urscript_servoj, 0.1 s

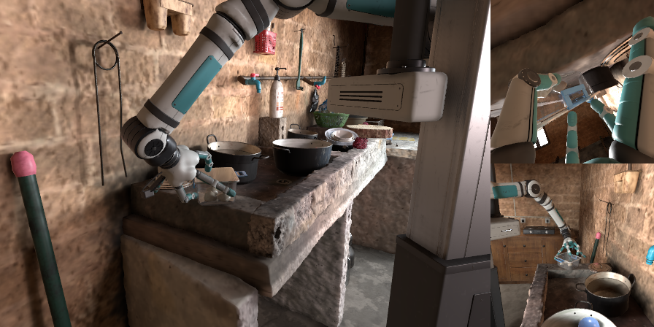R joints -86 74 66 -47 79 141, 274 530 114, 69 -44 -58, 52 -25 81, 67, tips 0 -42 147, 112 -37 129, 25 34 146, -24 33 146, -112 -37 129. Torso joints 875. Camera -536 582 350, 95 -22 -23, -22 -97 0
servoj([-1.5048, 1.2898, 1.1559, -0.8140, 1.3777, 2.4676])
rq_move(147)
set_thumb([0.000, -0.042, 0.147])
set_index([0.112, -0.037, 0.129])
set_middle([0.025, 0.034, 0.146])
set_ring([-0.024, 0.033, 0.146])
set_little([-0.112, -0.037, 0.129])
set_torso([0.875])

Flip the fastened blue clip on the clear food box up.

rq_move(165)
set_thumb([0.000, -0.034, 0.147])
set_index([0.113, -0.037, 0.129])
set_middle([0.021, 0.029, 0.147])
set_ring([-0.020, 0.029, 0.147])
set_little([-0.113, -0.037, 0.129])
